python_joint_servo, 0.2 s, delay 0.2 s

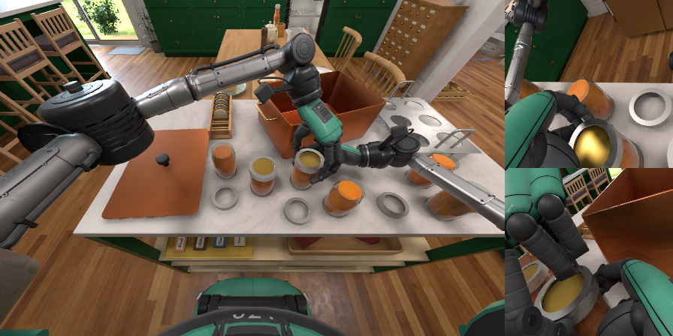R joints 26 63 -30 105 130 -55 -6, 423 -142 53, -45 78 -43, 86 50 0, 56, tips 15 12 125, 24 81 125, 6 84 125, -10 42 56, -22 42 51. L joints 93 3 -81 70 116 -83 -70, 423 -141 103, 0 -1 -100, 71 70 -1, 62, tips 13 -9 124, 24 -87 125, 6 -86 125, -10 -43 56, -22 -41 51. Torso joints 215. Base. Head 0 43. Camera 150 0 417, 61 0 -79, 0 -100 0
right.servo_j([0.449, 1.108, -0.528, 1.833, 2.274, -0.954, -0.107])
right.gripper.move(0.056)
right.move_thumb(0.015, 0.012, 0.125)
right.move_index(0.024, 0.081, 0.125)
right.move_middle(0.006, 0.084, 0.125)
right.move_ring(-0.010, 0.042, 0.056)
right.move_little(-0.022, 0.042, 0.051)
left.servo_j([1.628, 0.061, -1.411, 1.228, 2.033, -1.443, -1.223])
left.gripper.move(0.062)
left.move_thumb(0.013, -0.009, 0.124)
left.move_index(0.024, -0.087, 0.125)
left.move_middle(0.006, -0.086, 0.125)
left.move_ring(-0.010, -0.043, 0.056)
left.move_little(-0.022, -0.041, 0.051)
torso.move(0.215)
base.move(0.000, 0.000, 0.000)
head.move(0.002, 0.752)

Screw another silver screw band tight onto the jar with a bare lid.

right.servo_j([0.453, 1.106, -0.529, 1.828, 2.273, -0.958, -0.107])
right.gripper.move(0.041)
right.move_thumb(0.018, 0.049, 0.115)
right.move_index(0.023, 0.063, 0.122)
right.move_middle(0.006, 0.065, 0.121)
right.move_ring(-0.011, 0.043, 0.056)
right.move_little(-0.021, 0.042, 0.051)
left.servo_j([1.631, 0.064, -1.412, 1.234, 2.030, -1.441, -1.215])
left.gripper.move(0.066)
left.move_thumb(0.013, -0.007, 0.124)
left.move_index(0.023, -0.089, 0.125)
left.move_middle(0.006, -0.089, 0.125)
left.move_little(-0.021, -0.041, 0.052)
